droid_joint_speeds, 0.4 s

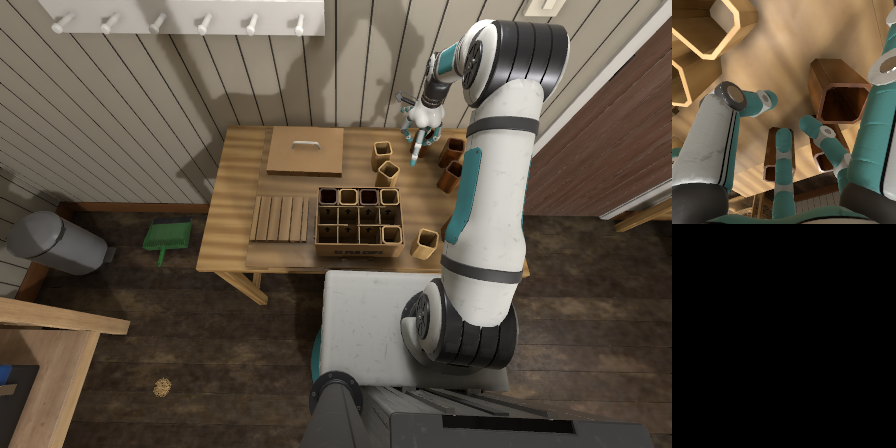R joints 5 50 82 0 48 81, 677 -56 146, -2 0 -100, 6 -100 0, 33, tips 0 -24 147, 113 -37 129, 15 20 147, -14 20 147, -112 -36 129. Torso joints 759. Base. Camera 4 189 903, 42 2 -91, 4 -100 0

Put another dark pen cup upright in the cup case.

[0.05, 0.32, -0.60, 0.00, 0.26, -0.37, 0.80, 0.000, 0.000, 0.000, 0.000, 0.000, 0.000, 0.000, 0.000, 0.000, 0.000, 0.000, 0.000, 0.000, 0.000, 0.000, 0.000, 0.000, 0.000, 0.000]
